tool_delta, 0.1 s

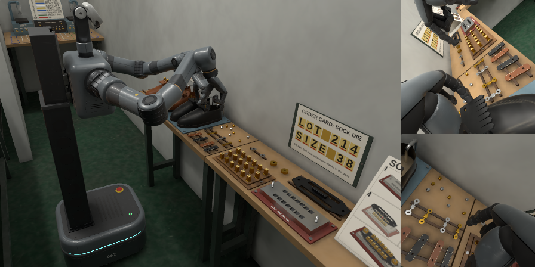R 66 532 1236, -28 92 -27, 90 34 25, 71, tips 17 -13 122, 29 105 123, 6 44 75, -13 41 67. L 28 590 1448, 11 99 7, -63 2 78, 32, tips 16 -13 123, 26 -79 125, 6 -45 63, -14 -43 56. Base. Camera 1485, 2 48 88, 100 -3 0

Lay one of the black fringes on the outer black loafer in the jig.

R500500500500500500499t500500500i500501500m500500501r500500500 L503499503500500500485t504480497i498520496m500500500r500500500 B500500500
